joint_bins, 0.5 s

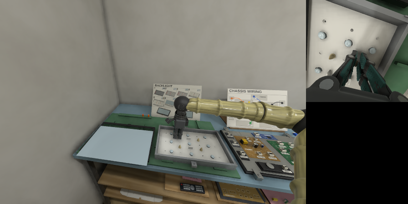R joints 108 59 78 124 -81 -87 -10, 601 -233 52, 0 0 -100, 96 -28 0, 11. Torso joints 487. Base. Head -8 27. Camera 140 -12 544, 88 -12 -46, -13 -99 0

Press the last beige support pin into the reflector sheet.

126 128 128 128 127 128 128 14 128 128 128 128 128 128
